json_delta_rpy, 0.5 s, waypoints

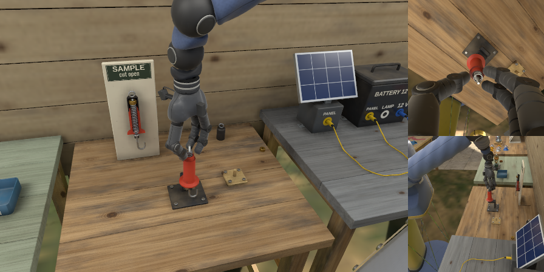R 644 60 203, 1 -3 -100, 44 -90 3, 22, tips 0 -22 176, 15 22 178, -15 22 178. Base. Camera 60 318 678, 74 -38 -56, -44 -90 3

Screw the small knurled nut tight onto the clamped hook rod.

{"arm": {"position": {"x": -0.2, "y": -0.6, "z": 8.3}, "grip": 0.20, "thumb": {"thumb_x": 0.0, "thumb_y": -4.7, "thumb_z": 0.0}, "index": {"index_x": 0.0, "index_y": 2.8, "index_z": 0.0}, "middle": {"middle_x": 0.0, "middle_y": 3.1, "middle_z": 0.0}}}
